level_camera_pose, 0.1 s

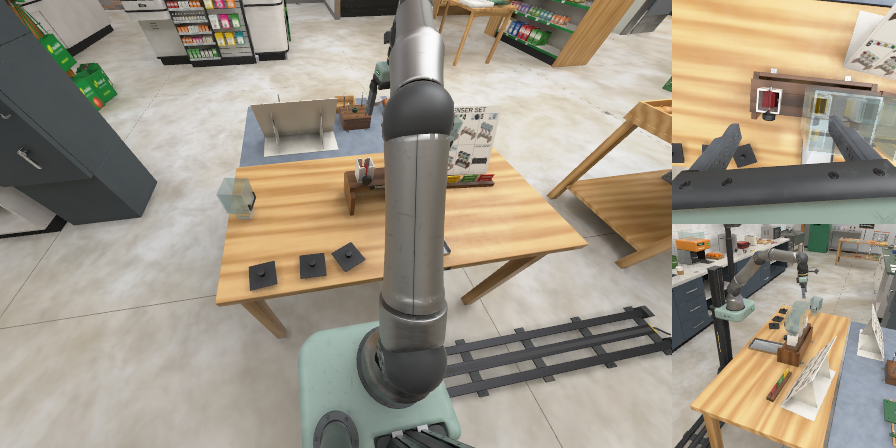R 154 332 697, -7 99 15, 94 1 35, 100. Base. Camera 741, 0 80 60, 100 0 0
R539583424493599515594501535100 B500500500

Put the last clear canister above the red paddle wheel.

R525585422491599514589502545102
